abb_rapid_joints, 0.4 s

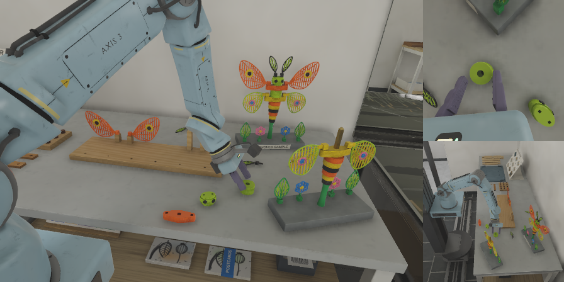R joints 27 54 2 108 -89 41 -44, 484 -317 33, -10 -56 -82, -98 17 0, 48. Torso joints 585. Base. Camera -126 -317 464, 88 13 -45, 16 -99 4
MoveAbsJ [26.5,53.7,1.7,107.7,-89.1,41.0,-43.5], vmax, fine, tool0;
g_MoveTo 48.2;
Set_torso [584.9];
Set_base [0.0,0.0,0.0];

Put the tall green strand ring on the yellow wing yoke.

MoveAbsJ [27.0,55.5,1.2,106.2,-89.8,40.2,-43.0], vmax, fine, tool0;
g_MoveTo 41.6;
Set_base [0.0,-0.1,0.0];
